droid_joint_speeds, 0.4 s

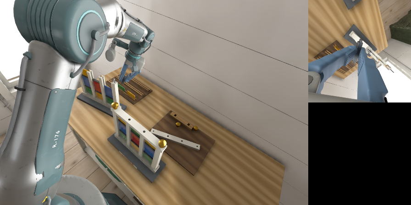R joints -14 34 84 22 71 -29, 575 228 1014, -20 31 -93, -53 77 36, 9. Torso joints 144. Base. Camera 141 -202 1500, 60 32 -73, 56 -82 11

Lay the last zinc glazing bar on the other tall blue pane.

[-0.33, 0.19, -0.60, -0.29, 0.72, -0.87, 0.92, 0.000, 0.000, 0.000, 0.000]
